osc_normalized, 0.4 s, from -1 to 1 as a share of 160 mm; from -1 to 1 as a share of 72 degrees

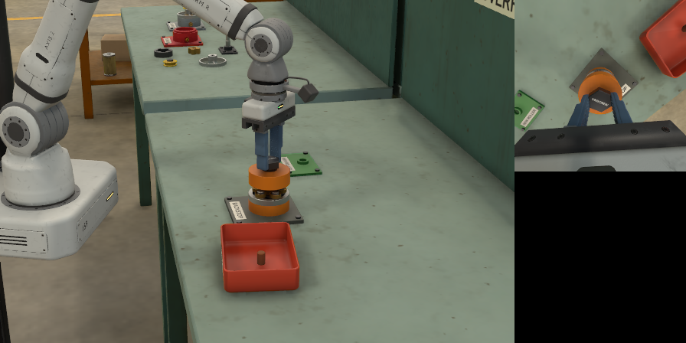R 571 -107 106, 0 0 -100, -38 -92 0, 34. Camera 815 -1568 680, -17 91 -37, 98 18 0

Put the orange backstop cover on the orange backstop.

[0.003, 0.000, -0.087, 0.000, 0.000, 0.000, 1.00]
